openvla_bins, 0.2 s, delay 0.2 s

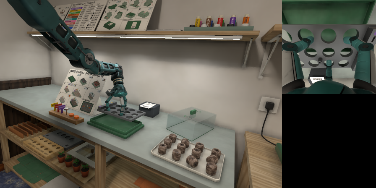R -138 97 963, -7 97 24, -47 -25 85, 90, tips 0 -54 153, 45 26 152, -46 27 152. Base. Camera 421, 7 -97 -24

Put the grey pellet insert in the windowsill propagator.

120 139 120 128 128 128 129 128 128 128 128 128 128 128 128 128 128 128 128
